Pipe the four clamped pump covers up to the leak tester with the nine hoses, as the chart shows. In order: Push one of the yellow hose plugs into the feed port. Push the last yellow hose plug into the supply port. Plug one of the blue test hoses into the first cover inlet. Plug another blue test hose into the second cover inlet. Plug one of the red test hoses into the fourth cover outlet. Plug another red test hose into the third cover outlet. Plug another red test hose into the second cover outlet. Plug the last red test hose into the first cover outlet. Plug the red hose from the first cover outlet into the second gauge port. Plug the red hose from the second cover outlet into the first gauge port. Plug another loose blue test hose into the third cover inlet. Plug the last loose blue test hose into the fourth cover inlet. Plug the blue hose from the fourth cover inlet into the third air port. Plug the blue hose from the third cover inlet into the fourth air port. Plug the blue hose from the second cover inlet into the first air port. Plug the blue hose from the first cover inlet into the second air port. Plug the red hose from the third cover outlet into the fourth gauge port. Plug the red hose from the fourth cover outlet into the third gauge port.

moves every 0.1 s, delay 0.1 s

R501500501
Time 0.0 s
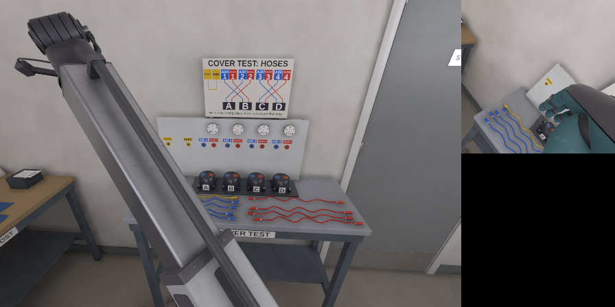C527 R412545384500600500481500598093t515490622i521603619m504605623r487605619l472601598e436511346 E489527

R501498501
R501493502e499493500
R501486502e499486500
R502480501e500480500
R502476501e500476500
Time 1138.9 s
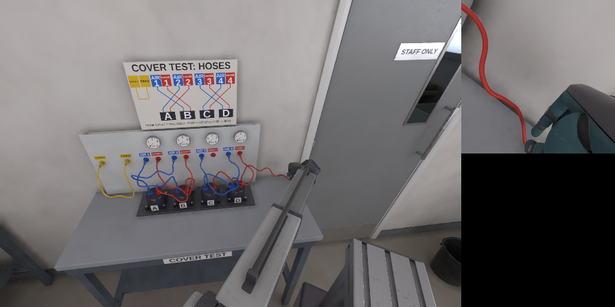C535 R578695468498598517490483598000t516539623i516561622m506537587r491531579l482532571e573647411 E436535

Ri500498500
Ri501496499
Ri501495499
hold
Ri499504501
hold
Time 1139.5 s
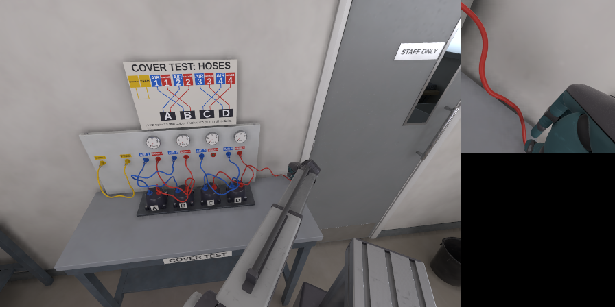C535 R578695468498598517490483598000t516539622i517558621m506537587r491531579l482532571e573647411 E436535

Ri499503501
Ri500497499
hold
hold
Ri499504501
Ri499506501
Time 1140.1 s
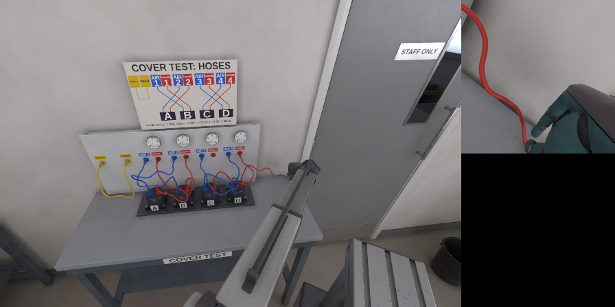C535 R578695468498598517490483598000t516539622i516559621m506537587r491531579l482532571e573647411 E436535

Ri499505501
Ri500501500
hold
hold
Ri500501500
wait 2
Ri500501500
hold
Rt500504498i500503500m500499499r500500498l500500499
Rt500505498i500501500m500498496r500499496l501500497
Rt499503500i499502501m500499500r500500499l500501500
Rt499502501i499502501m500500501
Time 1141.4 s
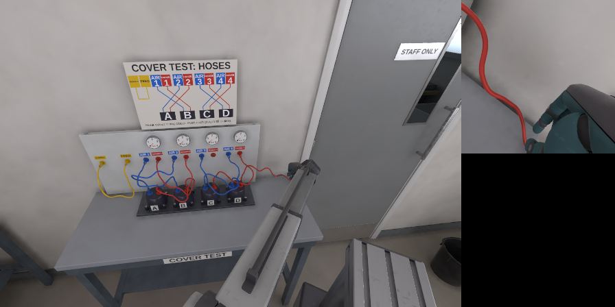C535 R578695468498598517490483598000t516541622i516566622m506536587r491531578l482532570e573647411 E436535

Rt499502500i499500500m500500501
Ri500496499
hold
Ri500499500
Ri500502501
hold
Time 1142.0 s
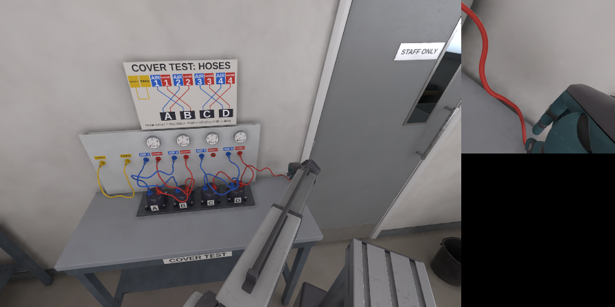C535 R578695468498598517490483598000t516541622i516564622m506537587r491531578l482533570e573647411 E436535

Ri500499500
Ri500496500
Rt499500499i500495499
Ri501495499
Rt499500500
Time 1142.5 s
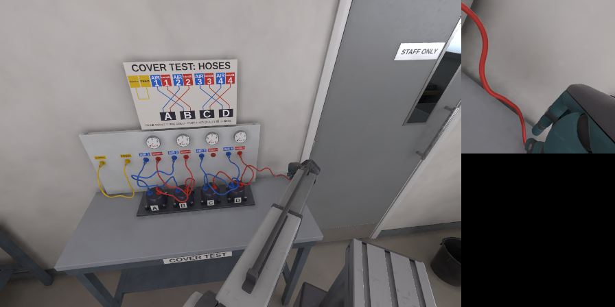C535 R578695468498598517490483598000t516541622i516562622m506537587r491531578l482533570e573647411 E436535

Rt499499500i500502500
Rt499499500i499504501
Rt499492500
R499500500t499489500i499505501
R501501501t500488500i500506501
R502503502t500492500
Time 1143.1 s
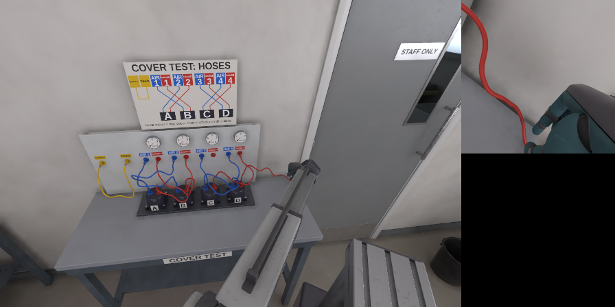C535 R578695468498598517490483598000t515536622i516564622m506536587r491531578l482533570e573647411 E436535

R503504503i500503500
R503506503
R503509503
R503512503
R504512503
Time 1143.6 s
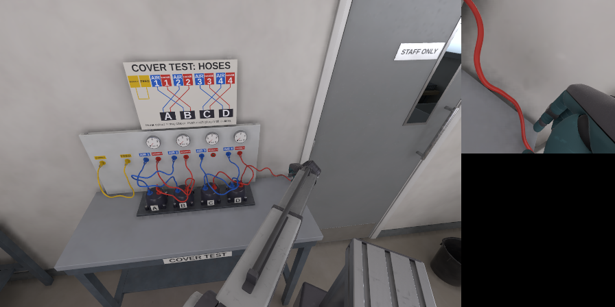C535 R580698469498598517490483598011t515527622i515569623m506536587r491531578l482533570e575650413 E436535

R504511502
R503510502
R501507502
R500502501
hold
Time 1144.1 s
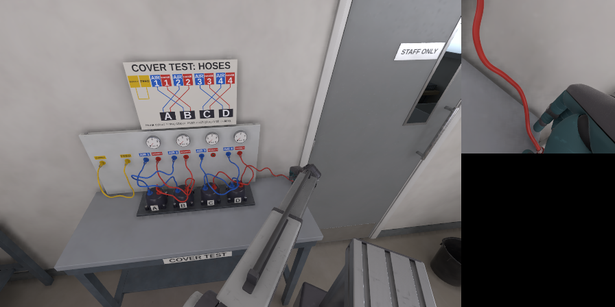C535 R583705471498599517490483598011t515526622i515569623m506536587r491531578l482533570e577655414 E436535

hold
R499499499t505504500i502500500
Rt507518498i505484497
hold
Ri503485497
Ri501492498
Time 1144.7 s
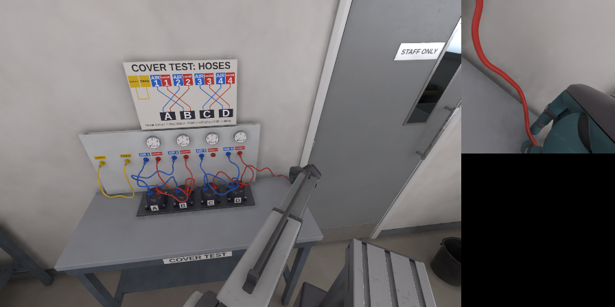C535 R583705471498598517490483598000t520535622i519561622m506536587r491531578l482533570e577655414 E436535

hold
hold
hold
hold
R497493497
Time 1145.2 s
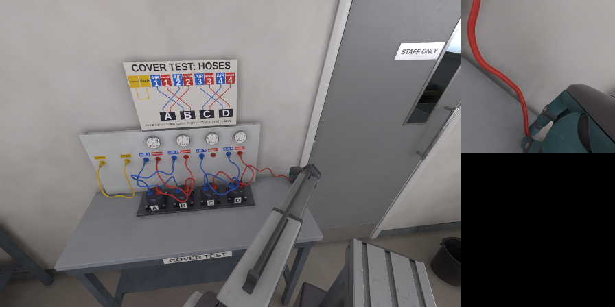C535 R583705471498598517490483598000t522540622i522558622m506536587r491531578l482533570e577655414 E436535

R495487495
R493483493
R493482492
R493482493
R494484494
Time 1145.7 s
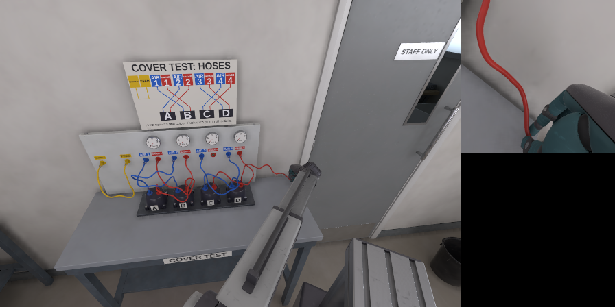C535 R581700469498598517490483598000t522540622i522558622m506536587r491531578l482533570e575650412 E436535

R496490496
hold
hold
hold
R496492495500501500500
